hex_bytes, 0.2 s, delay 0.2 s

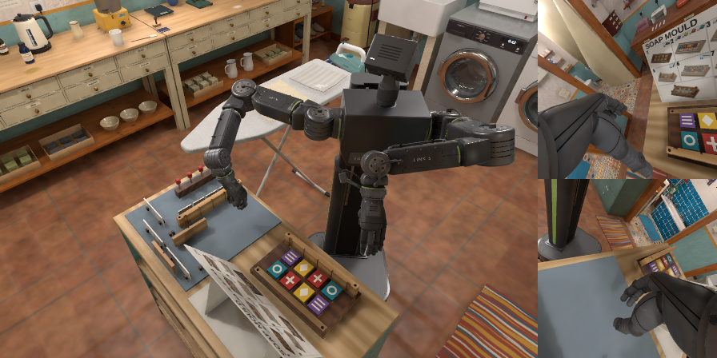R -144 990 896, -25 97 -1, 88 22 -41, 26, tips 13 20 105, 20 58 105, 5 59 105, -9 34 55, -18 32 50. L 237 795 593, 0 100 0, 9 0 100, 81, tips 13 10 103, 18 -89 104, 3 -90 105, -11 -90 102, -24 -88 86. Base. Camera 1936, -1 70 72, 100 2 0

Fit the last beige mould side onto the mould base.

8106538A588481C97CACA800800800800800800800800800800800800800800800800800800800800800000800800800800800800800800800800800800800800800800800800
